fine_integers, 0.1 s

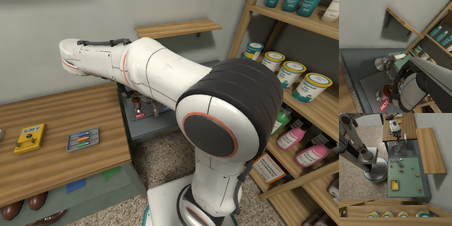R 544 139 986, 5 -9 -100, 53 -84 10, 0, tips 25 52 154, 27 79 156, 9 64 89, -14 61 79, -31 59 72. Base. Head -17 49. Camera 16 134 1416, 63 -20 -75, -30 -96 0
54409,13892,98611,29264,8431,330,0,2455,5211,15390,2658,7851,15611,875,6419,8899,-1415,6122,7943,-3106,5909,7201,0,0,0,-3002,8486

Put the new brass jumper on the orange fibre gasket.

54381,13908,98227,29263,8433,331,0,2501,5691,15198,2734,7364,15383,876,6422,8892,-1456,6090,7950,-3045,5907,7203,2,-2,2,-2997,8489
